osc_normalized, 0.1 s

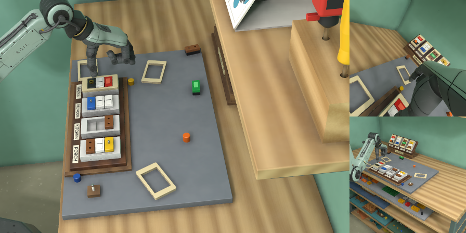R 577 110 101, 0 0 -100, 98 18 0, 63, tips 20 1 149, 19 114 149, 8 52 89, -13 48 80. Camera 460 -1171 1071, 16 72 -68, 96 -26 -5

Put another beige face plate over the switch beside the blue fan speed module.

[0.077, 0.026, 0.000, -0.003, -0.004, 0.161, -0.30, 0.004, -0.022, -0.003, 0.000, 0.018, -0.007, 0.000, 0.000, 0.000, 0.000, 0.000, 0.000]
